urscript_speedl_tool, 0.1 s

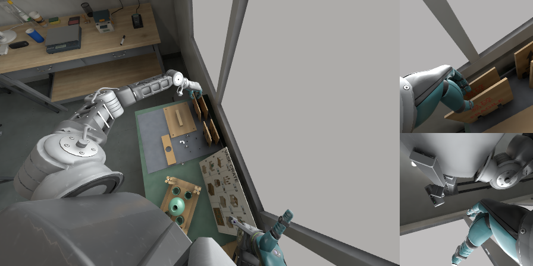R 181 307 -103, 33 -72 62, -31 -70 -65, 96, tips 15 -12 123, 21 106 124, 4 106 125, -13 107 122. L -31 747 552, 0 100 1, -95 1 -32, 22, tips 15 -28 125, 24 -65 125, 6 -65 125, -10 -40 66. Base. Head 45 69. Camera 943, 0 93 36, 100 0 0

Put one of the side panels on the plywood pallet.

speedl(in_tool([0.000, 0.000, 0.000, 0.00, 0.00, 0.00]), a=5) # right
rq_move(0) # right
set_thumb([0.000, 0.000, 0.000]) # right
set_index([0.000, 0.000, 0.000]) # right
set_middle([0.000, 0.000, 0.000]) # right
set_ring([0.000, 0.000, 0.000]) # right
speedl(in_tool([0.016, -0.003, 0.087, 0.00, 0.00, 0.00]), a=5) # left
rq_move(197) # left
set_thumb([0.000, 0.000, 0.000]) # left
set_index([0.000, 0.000, 0.000]) # left
set_middle([0.000, 0.000, 0.000]) # left
set_ring([0.000, 0.000, 0.000]) # left
set_base([0.000, 0.000, 0.00])
set_head([0.00, 0.00])
